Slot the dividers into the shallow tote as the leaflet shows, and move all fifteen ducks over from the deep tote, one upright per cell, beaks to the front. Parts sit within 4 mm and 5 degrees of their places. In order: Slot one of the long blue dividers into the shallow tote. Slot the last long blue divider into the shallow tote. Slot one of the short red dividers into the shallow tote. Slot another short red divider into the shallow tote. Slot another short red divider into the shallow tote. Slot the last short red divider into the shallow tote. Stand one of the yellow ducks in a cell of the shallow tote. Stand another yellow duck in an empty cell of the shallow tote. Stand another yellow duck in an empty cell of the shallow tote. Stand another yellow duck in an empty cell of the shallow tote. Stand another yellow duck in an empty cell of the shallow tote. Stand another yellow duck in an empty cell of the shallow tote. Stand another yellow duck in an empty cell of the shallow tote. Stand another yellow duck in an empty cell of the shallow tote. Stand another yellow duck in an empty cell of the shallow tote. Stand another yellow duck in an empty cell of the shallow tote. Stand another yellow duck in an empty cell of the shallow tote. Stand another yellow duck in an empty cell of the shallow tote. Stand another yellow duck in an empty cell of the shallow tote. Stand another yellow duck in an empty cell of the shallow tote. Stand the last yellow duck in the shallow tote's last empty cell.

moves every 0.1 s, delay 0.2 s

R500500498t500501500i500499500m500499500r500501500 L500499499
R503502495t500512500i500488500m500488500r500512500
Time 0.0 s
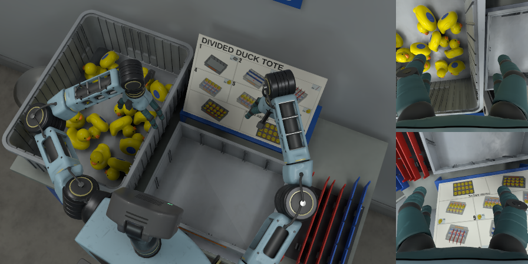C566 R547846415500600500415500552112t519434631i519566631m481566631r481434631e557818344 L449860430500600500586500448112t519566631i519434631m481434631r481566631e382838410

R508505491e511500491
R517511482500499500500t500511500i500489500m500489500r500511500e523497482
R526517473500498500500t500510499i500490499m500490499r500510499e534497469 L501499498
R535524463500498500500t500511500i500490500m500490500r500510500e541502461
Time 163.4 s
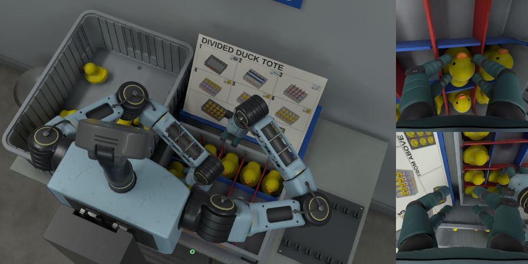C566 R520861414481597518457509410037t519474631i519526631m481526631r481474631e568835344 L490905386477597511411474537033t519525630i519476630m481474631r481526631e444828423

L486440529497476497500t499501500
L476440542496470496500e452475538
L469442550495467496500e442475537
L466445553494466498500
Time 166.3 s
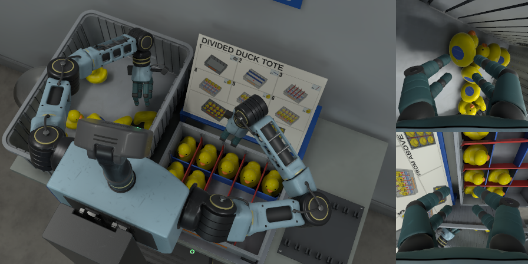C566 R520861414481597518457509410037t519474631i519526631m481526631r481474631e568835343 L445901463498583445492445417036t518526630i519474630m481474631r481526631e394829442

L499506495t500513500i500487500m500487500r500513500
L499514490t500515500i500485500m500485500r500514500
L500524484r500513500
L500528481t500506500i500493500m500493500
L500526481
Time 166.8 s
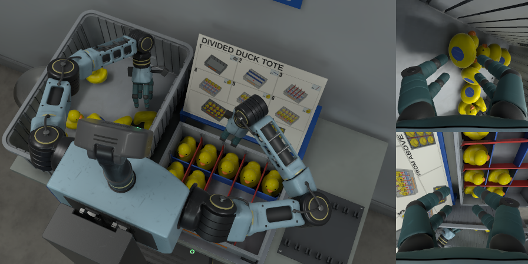C566 R520861414481597518457509410037t519474631i519526631m481526631r481474631e568835343 L445905460498583445492445417061t518539631i519462631m481462631r481538631e394831441

L499521485
L499514489
L500509492
L500505495
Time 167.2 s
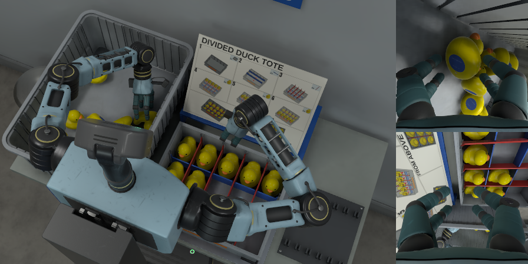C566 R520861414481597518457509410037t519474631i519526631m481526631r481474631e568835343 L444913455498583445492445417065t518541631i519460631m481459631r481541631e393835440

hold
hold
hold
R496498500502501502500t500493500i500507500m500507500r500493500 Lt500493500i500506500m500506500r500494500
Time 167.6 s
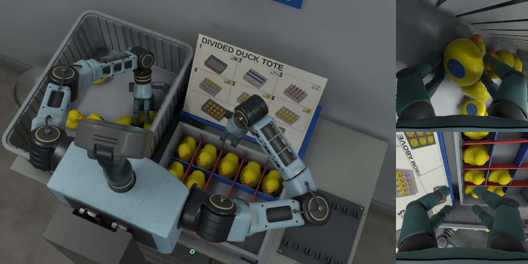C566 R520861414481597518457509410037t519474631i519526631m481526631r481474631e568835343 L445914454498583445492445417065t518541631i519460631m481459631r481541631e392836439

R491495502505502504500t500491500i500509500m500509500r500491500 L499500499t500487500i500512500m500512500r500488500
R483491504509504509500 Li500512500m500512500r500488500
R476488507513505513500 L499501498t500492500i500508500m500512500r500488500
R470486510517506517500 L500500499t500498500i500505500m500503500r500497500
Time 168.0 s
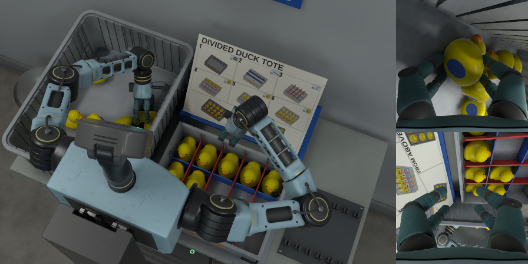C566 R517860415478595523455511411051t519466631i519533631m481533631r481467631e568835342 L445914454498583445492445417052t518533631i519465631m481467631r481533631e392836439

R467484513519507519500 L500499500t500493499i500514498m500510498r500489498
R466483519519507521500 L500491502t500487497i500522495m500518495r500482495
R466482524519507523500 L499481505t500486497i500523495m500519495r500480495
R465482526519506523500 L499463510
